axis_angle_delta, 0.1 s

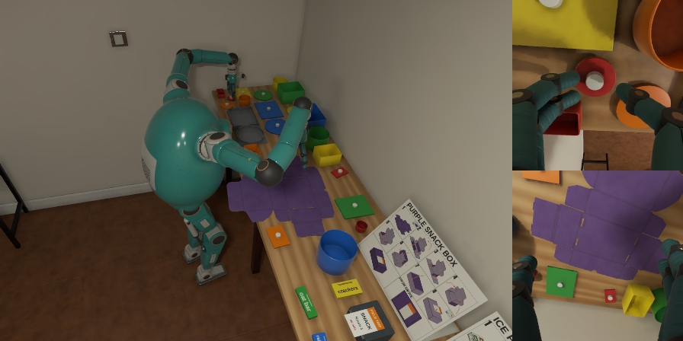R 301 -377 303, 0 0 -100, 0 100 0, 126, tips 0 -75 146, 12 74 147, -12 74 147. L 478 521 44, 0 0 -100, -25 -97 0, 38, tips 0 28 145, 12 -27 147, -12 -27 147. Base. Camera -423 -1208 1241, 39 60 -69, 86 -50 5

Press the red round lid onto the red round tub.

right position: 0.0 0.0 0.0
left position: -0.1 0.0 -1.7; rotation: -0.82 -0.55 0.16 0.3; gripper: 3.1; thumb: 0.0 -0.5 -0.1; index: 0.0 0.5 -0.1; middle: 0.0 0.5 -0.1
